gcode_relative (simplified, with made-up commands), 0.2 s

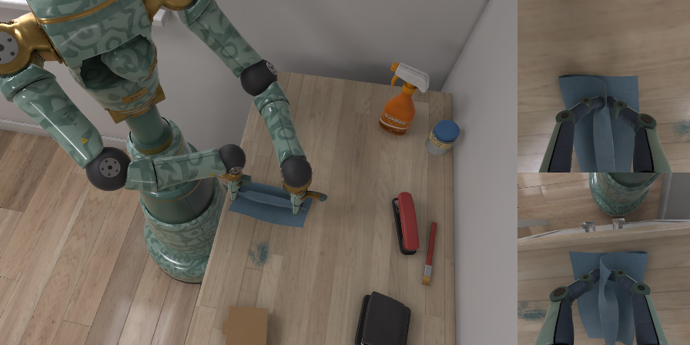R 322 106 898, 0 0 -100, -68 73 0, 0, tips 0 -7 94, 0 3 94. L 442 216 898, 7 5 -100, 58 -82 0, 0, tips 0 6 94, 0 -4 94. Camera 749 -55 1829, -42 22 -88, 54 84 -5

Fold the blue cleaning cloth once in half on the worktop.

T1 G91 G1 X3.4 Y-3.4 Z-9.5 A0.0 B0.1 C-0.4 S0.0
T2 G91 G1 X3.6 Y-3.2 Z-10.2 A0.3 B-0.1 C-0.7 S0.0
